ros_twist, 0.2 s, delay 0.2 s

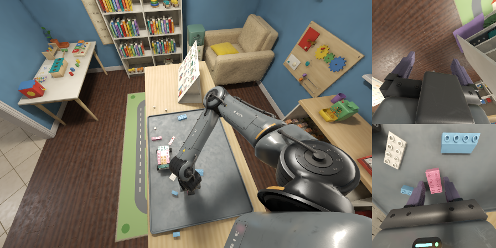R 247 -155 40, 1 0 -100, -72 -69 0, 47. L 207 611 97, 0 0 -100, 0 -100 0, 94. Base. Head -55 58. Camera 200 -57 832, 31 -44 -85, -82 -58 0

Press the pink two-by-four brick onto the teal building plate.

right_twist: {linear: {x: 0.000, y: 0.000, z: -0.013}, angular: {x: 0.00, y: 0.00, z: -0.02}}
right_gripper: {position: 0.007}
left_twist: {linear: {x: 0.000, y: 0.000, z: 0.000}, angular: {x: 0.00, y: 0.00, z: 0.00}}
left_gripper: {position: 0.094}
cmd_vel: {linear: {x: 0.000, y: 0.000}, angular: {z: 0.00}}
head: {pan: 0.00, tilt: 0.00}
